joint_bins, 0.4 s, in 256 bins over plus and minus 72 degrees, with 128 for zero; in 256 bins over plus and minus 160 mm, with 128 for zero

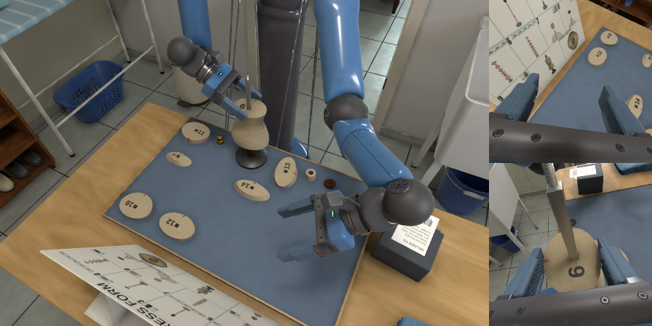R joints -29 1 133 50 -92 140, 340 121 213, -1 87 -50, 100 1 0, 71. L joints 33 42 72 61 -110 107, 640 362 227, 35 -76 -55, -91 -42 0, 82. Torso joints 654. Base. Camera 929 463 821, -53 -33 -78, -48 88 -5

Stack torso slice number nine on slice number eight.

128 128 128 128 128 128 231 128 128 128 128 128 128 223 128 128 128 128
